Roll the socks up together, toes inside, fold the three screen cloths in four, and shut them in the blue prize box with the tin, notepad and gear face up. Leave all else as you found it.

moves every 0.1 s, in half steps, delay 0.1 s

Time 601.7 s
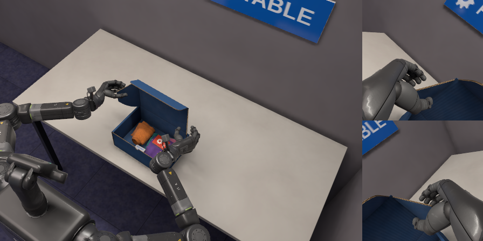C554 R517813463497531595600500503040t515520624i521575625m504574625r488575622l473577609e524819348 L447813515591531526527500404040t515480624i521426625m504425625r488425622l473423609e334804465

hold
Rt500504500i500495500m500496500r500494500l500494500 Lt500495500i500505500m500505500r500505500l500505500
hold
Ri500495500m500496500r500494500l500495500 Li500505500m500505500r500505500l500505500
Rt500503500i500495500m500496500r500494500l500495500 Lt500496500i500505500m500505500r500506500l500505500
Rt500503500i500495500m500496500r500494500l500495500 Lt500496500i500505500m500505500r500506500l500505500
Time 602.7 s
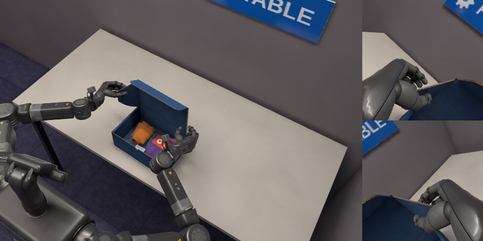C554 R517813463497531595600500503022t515527624i521563625m504565625r487560622l473564609e524819348 L447813515591531526527500404019t515471624i521438626m504437626r488438622l472435609e334804465

Rt500504500i500495500m500496500r500494499l500495500 Lt500495500i500506500m500505500r500506500l500505500
Rt500504500i500495500m500496500r500494499l500495500 Lt500495500i500506500m500506500r500506500l500505500
Rt500504500i500495500m500495500r500495500l500495500 Lt500495500i500506500m500506500r500506500l500505500
Rt500504500i500494500m500495500l500495500 Lt500495500i500506500m500506500l500505500
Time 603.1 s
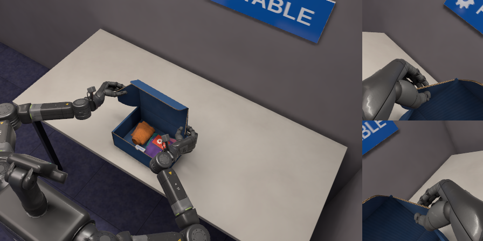C554 R517813463497531595600500503012t515531624i521557626m504559625r487554622l472558609e524819348 L447813515591531526527500404006t515465625i521445626m504444626r488446622l472442609e334804465

Rt500504500i500494500m500495500r500498500l500496500 Lt500495500l500505500
Rt500504500m500495500 Lt500496499i500503499m500501499r500502499l500506500
Rt500504500i500499499m500495500 Lt501490496i499505497m500502498r500503499l500505500
Rt500503499i500496498m500500499r500497500l500497500 Lt501484493i499508496m500504497r500503498
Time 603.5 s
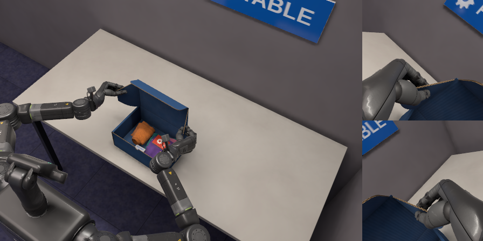C554 R517813463497531595600500503002t515535624i521552626m504553625r487551622l472553609e524819348 L447813515591531526527500404000t515463625i521448626m504448626r487448622l472448609e334804465

Rt500509497i500493497m500500499r500496500l500496500 Lt502483493i499509496
Rt501516494i499491496m500499498l500496500 L499498499t502483494r501503499l501501500
Rt502519493 Lr501502499
Rt502519493i499491496m500497499 Ll501502499
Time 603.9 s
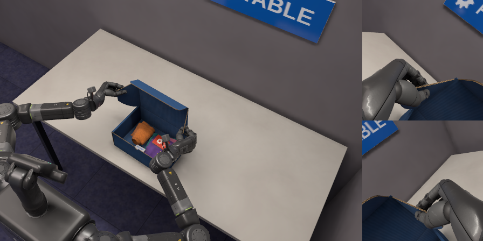C554 R518813463497531595600500503000t515536624i521549625m504552624r487548622l472549609e524819348 L447813515591531526527500404000t515462624i521449625m504448625r487449622l472450610e334804465

Rr501497498
hold
hold
hold
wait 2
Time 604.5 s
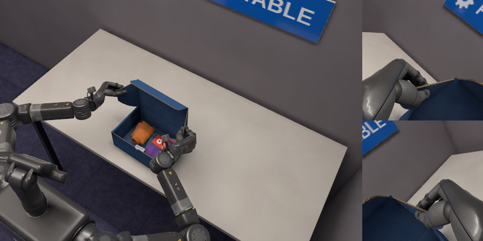C554 R518813463497531595600500503000t516536624i521549625m504550623r488548621l472549609e524819348 L447813515591531526527500404000t515462624i521449625m504448625r488449621l472451609e334804465

R496498499 L497498497
hold
hold
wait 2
R492498500500506500500 L501498493500494500500
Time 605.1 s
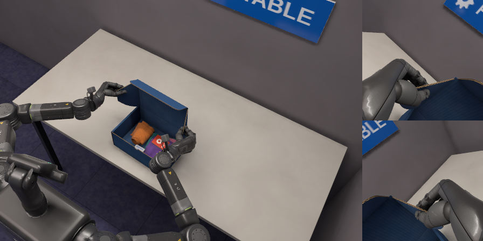C554 R517813463497531595600500503000t516536624i521549625m504550623r488548621l472549609e524819348 L447813515591531526527500404000t515462624i521449625m504448625r488449621l472451609e333804465

R483498500500510500500i499492497m500499500r500499499 L504498484500488500500
R479500499500514500500 L507500479499486499500
R479500499500514500500 L506500477499486499500e524520501
R479500499500514500500 L506500477500486500500e528524500
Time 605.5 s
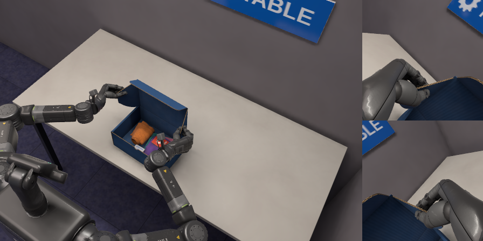C554 R514814463506531595600500494000t516536624i522550625m504550624r487548621l472549609e521821353 L448814512589531534536500407000t516462624i521449625m504448625r488449621l472451609e337806465

R479500499500514500500 L507500479500486500500e530526499
R479502499500514500500i498490496m500498498 L507502479500486500500e530526499
R479502499500514500500 L506502480500486500500e531526497
R479502499500512500500 L506502480500488500500e528526497
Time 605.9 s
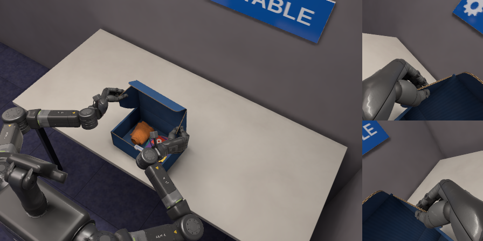C554 R511814463516531594599500483000t516536624i521550625m504550623r487548621l472549609e517823359 L449814509585531543546500411000t516462624i521448625m504448625r488449621l473452609e343812465

R480502500500510500500 L506502480500490500500e527524496
R480504497500508500500 L504504479500490500500e525524494
R480506497500508500500e477518520 L506506480500490500500t500484494m501503499r499500500e525524494
R480506497500508500500e473526521 L506506480500492500500e524526493
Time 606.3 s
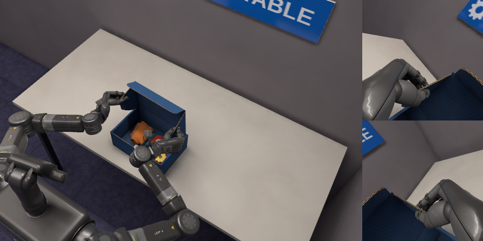C554 R508815462523530593597500476000t516536624i521550626m504550623r487548621l472549609e514825364 L449815506581531550553500415000t516462624i521448626m504448625r488450621l473452609e348816464

R479506499500508500500e473526521 L506508480500492500500e524526493
R479508499500508500500e472522520 L506508480500492500500r501502500e525526491
R479508499499508501500e473522518 L506508480499492501500e524526490
R479510499499508501500t501518494r501500500e470522518 L506510480499492501500e525526489
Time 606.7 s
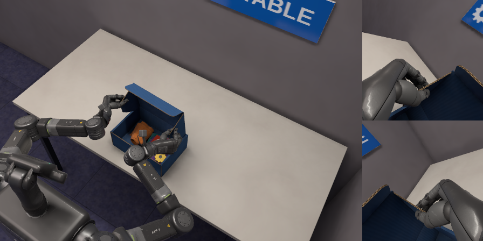C554 R505816462530530591595500469000t516536624i521551626m504550623r487548621l472549609e509830368 L449816503577530556558500419000t516461624i521447626m504447625r488450622l473452609e353822462

R479510499497506500500e473520516 L504510482500492500500e523524489
R486506500497502500500e483512509 L504508487e514516492
hold
R494502503499498501500
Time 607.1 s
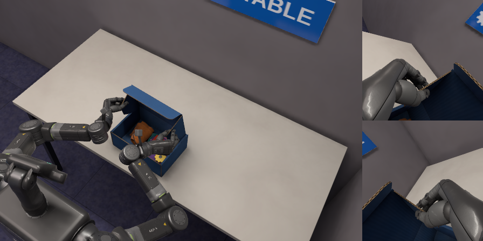C554 R503817461534530589594500465000t516537624i521552626m504550623r488548621l472549609e505833370 L449817501575530560562500422000t516461624i521447626m504447626r488450622l473452609e356825460

hold
hold
R490508496 L499510490
R484516490e490520490 L494516486
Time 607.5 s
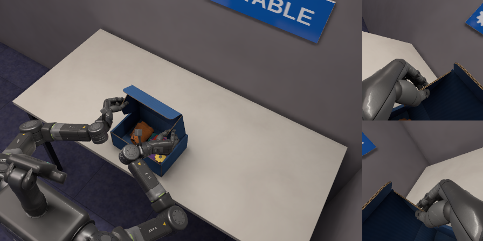C554 R503818461534530589593500464000t516537624i521552626m504550623r488548621l472549609e505833370 L449818501575529560562500422000t516461624i521447626m504447626r488450622l473452609e355825460

R483520489e484528487 L491520483
R483520489e483528489 L493520484e492520489
R484520490e486526489 L494520486e492528486
R484520490e484526487 L494520486m500504498r500502499e492526486
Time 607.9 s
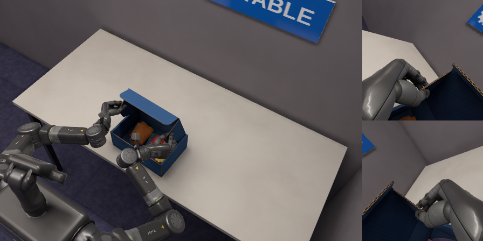C554 R501821458534530589593500464000t515537624i521552626m504550623r488548621l472549609e502838367 L447821498575529559562500422000t516461624i521447626m504447625r488450622l473452609e353829458

R486518492e484524487 L494520486e492518489
R486518494e483522489 L494520489
R487520493e484524487 L494520489
R487520493e483524486 L494522489
